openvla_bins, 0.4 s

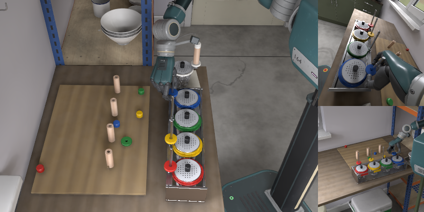R 47 -40 1333, 24 72 66, -36 69 -62, 19, tips 17 23 107, 17 70 108, 6 44 65, -10 41 59, -22 41 53. Base. Camera 1047, 1 -68 -73

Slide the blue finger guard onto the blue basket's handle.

127 129 129 128 128 128 63 128 124 128 127 131 129 128 128 128 128 128 128 128 128 128 128 128 128
